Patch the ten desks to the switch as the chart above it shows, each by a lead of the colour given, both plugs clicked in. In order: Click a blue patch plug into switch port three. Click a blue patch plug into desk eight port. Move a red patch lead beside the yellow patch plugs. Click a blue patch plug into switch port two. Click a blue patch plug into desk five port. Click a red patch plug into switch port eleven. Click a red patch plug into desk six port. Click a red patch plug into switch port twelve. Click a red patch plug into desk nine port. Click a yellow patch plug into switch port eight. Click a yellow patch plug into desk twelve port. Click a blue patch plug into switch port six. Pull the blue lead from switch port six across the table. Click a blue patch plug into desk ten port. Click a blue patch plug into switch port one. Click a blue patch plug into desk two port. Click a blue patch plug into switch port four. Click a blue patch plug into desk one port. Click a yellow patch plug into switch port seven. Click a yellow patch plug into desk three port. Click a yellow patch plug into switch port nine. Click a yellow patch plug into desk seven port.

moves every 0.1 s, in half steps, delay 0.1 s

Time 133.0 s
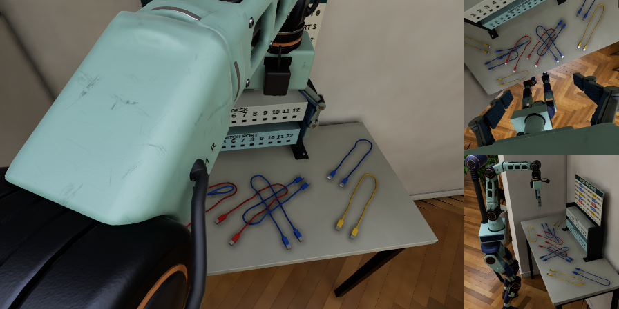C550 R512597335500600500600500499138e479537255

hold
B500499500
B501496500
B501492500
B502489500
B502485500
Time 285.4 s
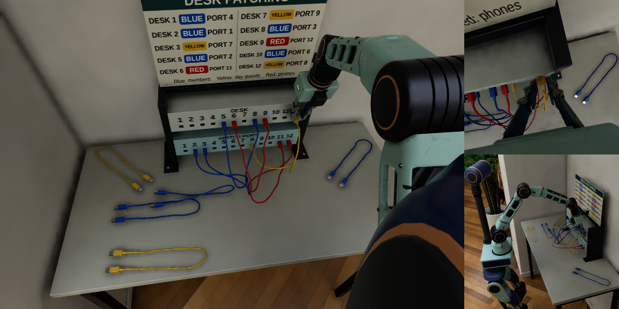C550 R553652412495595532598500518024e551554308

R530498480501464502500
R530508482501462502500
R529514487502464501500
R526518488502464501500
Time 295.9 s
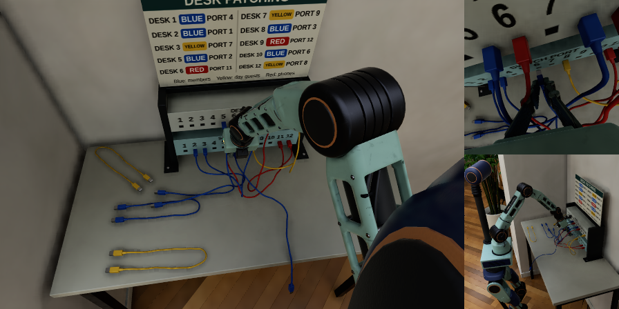C550 R503685399493590544599501514013e532561311

R500506506
R499506509
R499506509
R500504508
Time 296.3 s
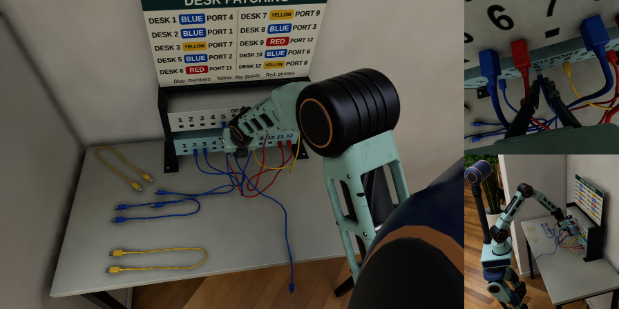C550 R503686400493590544599501514013e532562311

R499502509
R498500507
R498498507
hold
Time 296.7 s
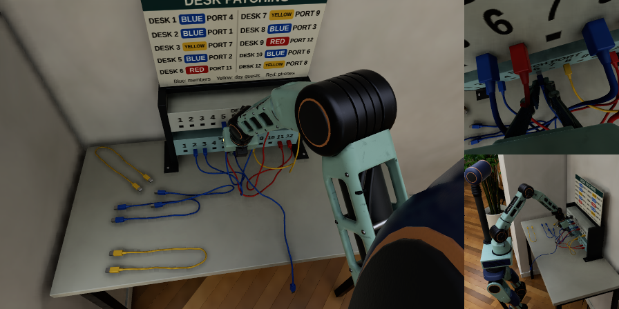C550 R503687402493590544599501514013e532563313

hold
hold
R501500504500500508500
R501500504500500513500
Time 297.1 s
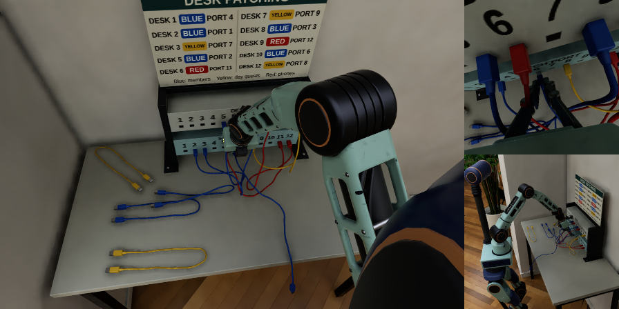C550 R503687402491590543599503514013e534563314

R499500502501500496500
R497500503502502480500
R497500505502502493500
R502500506500500515500
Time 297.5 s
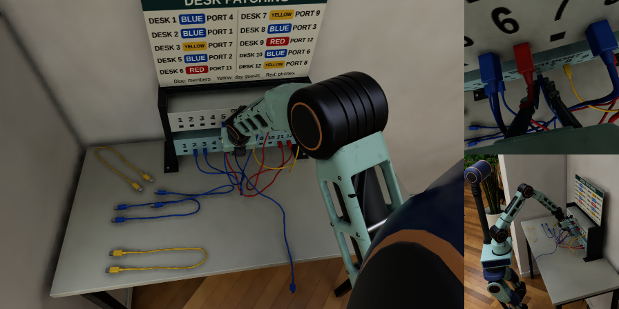C550 R502687402496590544599498513013e530563312

hold
R499500504501500498500
hold
hold
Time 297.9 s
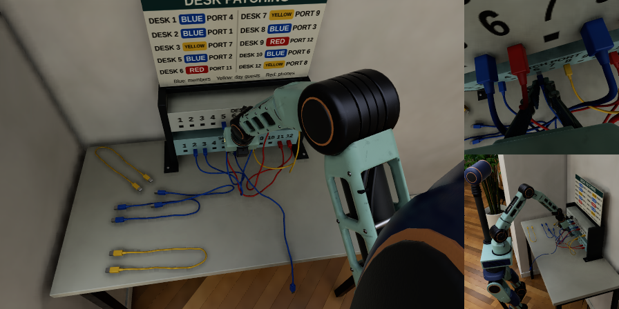C550 R503687402493589544599501514013e532563313

R499500504500500500500
hold
hold
R500500506
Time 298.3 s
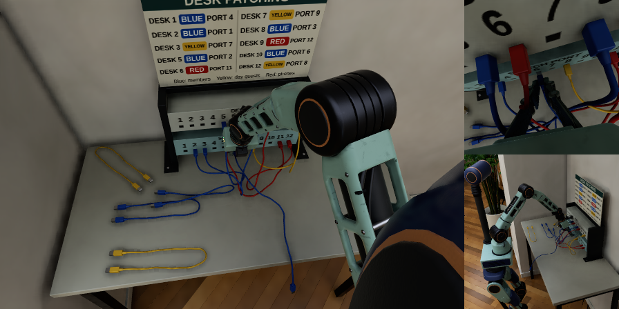C550 R503687402493590544599501513013e532563313

R499500511
R497500518
R496500522
R497500526
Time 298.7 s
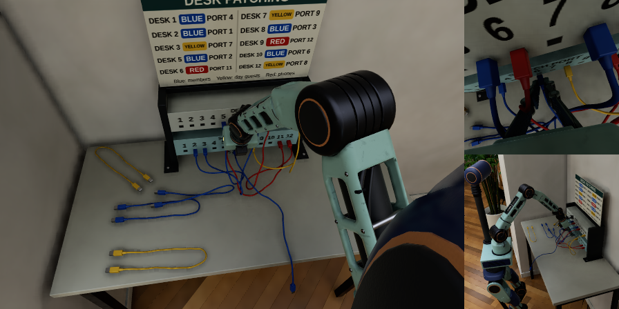C550 R502687403493590543599501514013e532564314

R497500530
R497500524
R498500521
R498500513
